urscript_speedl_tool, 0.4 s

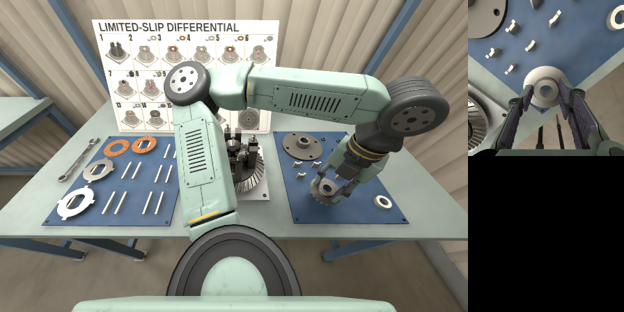R 257 378 209, 0 100 0, 70 0 -71, 45. Base. Head 0 50. Camera 459, 0 77 64, 100 0 0

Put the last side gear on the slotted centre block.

speedl(in_tool([-0.056, -0.137, -0.122, 0.00, 0.00, 0.00]), a=5)
rq_move(180)
set_base([0.000, 0.000, 0.000])
set_head([0.00, 0.00])
